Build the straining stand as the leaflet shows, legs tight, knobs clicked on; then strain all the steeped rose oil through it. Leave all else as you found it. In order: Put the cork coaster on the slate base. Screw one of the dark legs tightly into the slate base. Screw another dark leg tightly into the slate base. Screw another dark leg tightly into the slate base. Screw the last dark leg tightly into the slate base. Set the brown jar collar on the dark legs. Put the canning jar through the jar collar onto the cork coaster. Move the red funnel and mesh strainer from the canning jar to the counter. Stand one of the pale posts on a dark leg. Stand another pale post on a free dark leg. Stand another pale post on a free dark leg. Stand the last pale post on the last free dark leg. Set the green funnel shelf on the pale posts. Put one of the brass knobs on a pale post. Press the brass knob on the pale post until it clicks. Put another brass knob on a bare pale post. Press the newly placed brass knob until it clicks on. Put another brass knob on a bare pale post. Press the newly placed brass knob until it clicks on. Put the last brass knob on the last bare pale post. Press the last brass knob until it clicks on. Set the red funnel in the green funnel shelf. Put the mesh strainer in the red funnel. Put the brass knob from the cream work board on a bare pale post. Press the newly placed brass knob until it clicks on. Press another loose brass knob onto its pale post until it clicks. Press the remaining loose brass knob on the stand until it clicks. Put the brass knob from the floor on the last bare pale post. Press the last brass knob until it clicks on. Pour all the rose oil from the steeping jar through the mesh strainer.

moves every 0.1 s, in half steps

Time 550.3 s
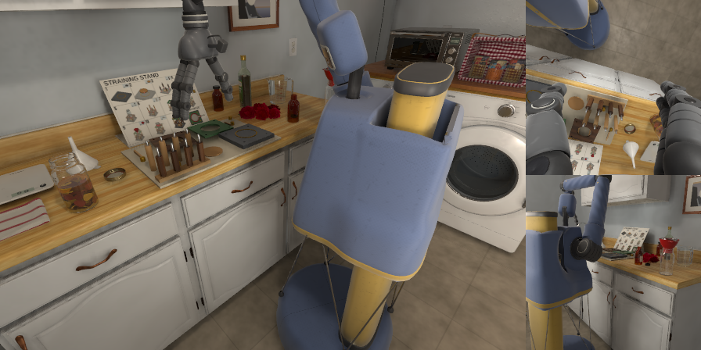C531 R457557430500600500443500418152t500408677i515590678m485590678e529473519

R501498498
B496502501
B486508502
B473515504
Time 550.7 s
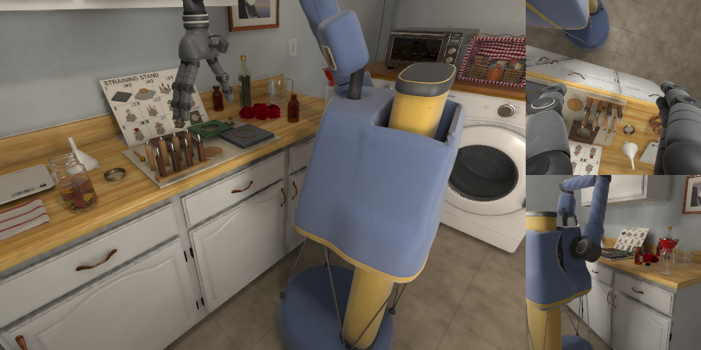C531 R458557427501600500443500418152t500408677i515590678m485590678e530473517

B461521506
B452526507
B448528507
B449528507
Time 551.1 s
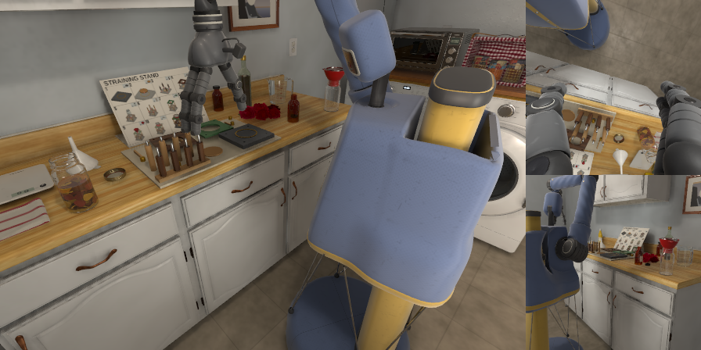C531 R470557403500600500445501417152t500408677i515590678m485590678e538473497

B453526507
B462521506
B474514504
B488507502
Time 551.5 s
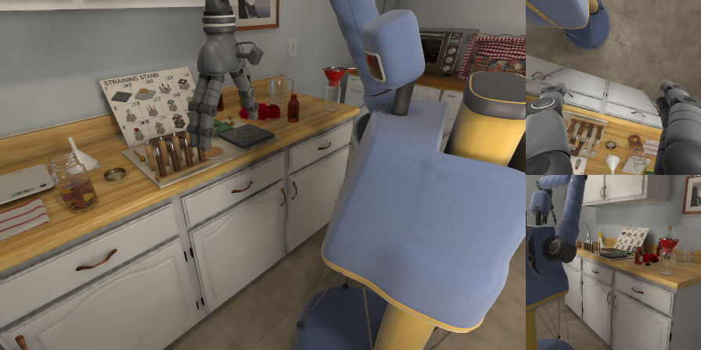C531 R477557386500600501446501416152t500408677i515590678m485590678e545473480

hold
hold
hold
hold
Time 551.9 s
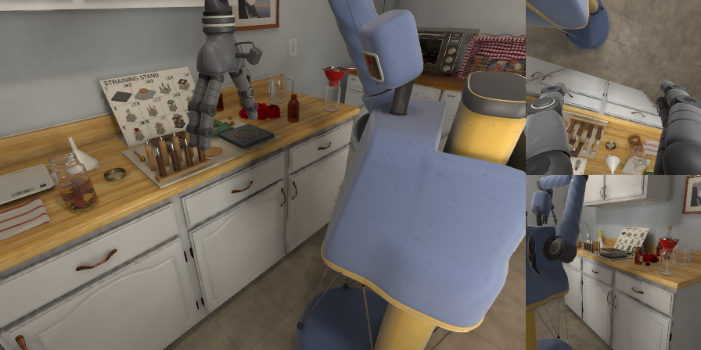C531 R477557387501600500446500416152t500408677i515590678m485590678e546473479

hold
hold
hold
R501498498
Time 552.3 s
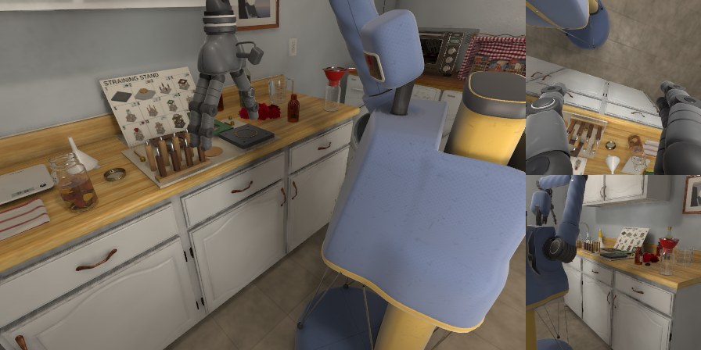C531 R477557387501600500446500416152t500408677i515590678m485590678e546473479

R502492497
R502482497e499484502
R503472500e498472503
R501460498e498462503
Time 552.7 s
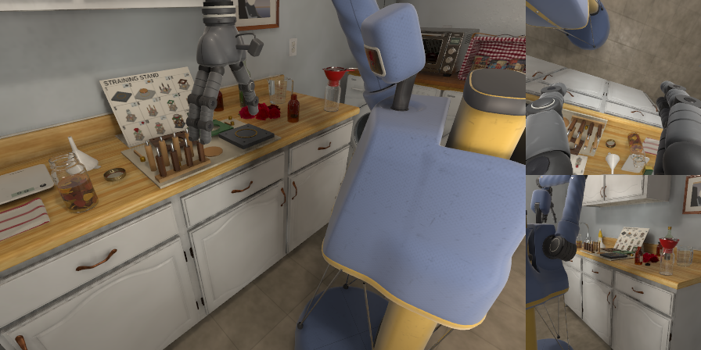C531 R477553387500600500446500416152t500408677i515590678m485590678e546470479

R501452498e502458497
R501446498e505454496
R504452498e501456498
R501452498e500458500
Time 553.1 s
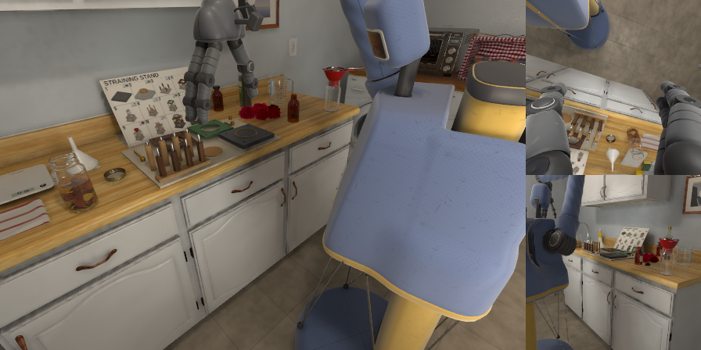C531 R477542387501600500446500416152t500408677i515590678m485590678e547461478

R501456498e497458500
R501458498e497458500
R501458498e497458500
R501454498e500458500
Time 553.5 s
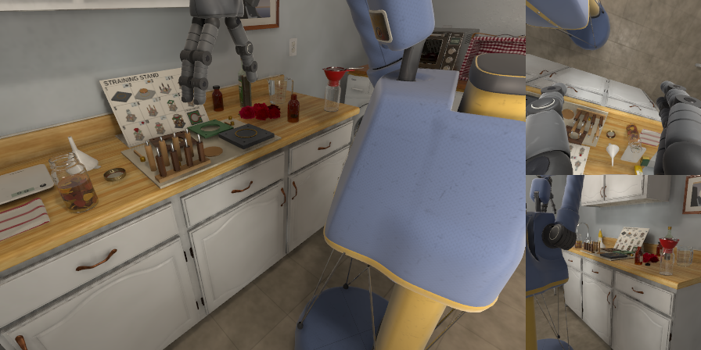C531 R477533387501600500446500416152t500408677i515590678m485590678e547452478

R502458497e499460502
R502458497e499460502
R501458498e497460500
R501458498e497460500
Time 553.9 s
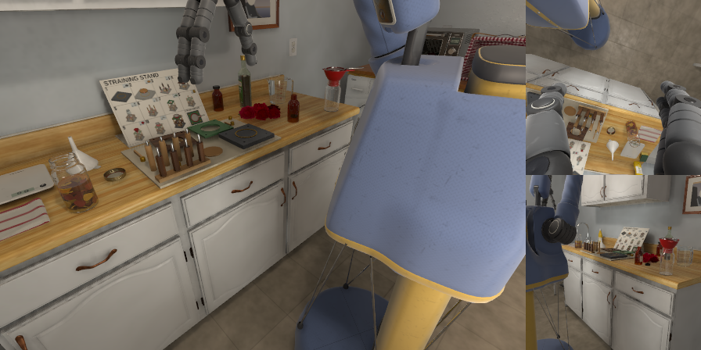C531 R477525387501600500446500416152t500408677i515590678m485590678e547443478

R501460498e496460502
R501458498e499458502
R503454500e499458502
R504456498e499458502
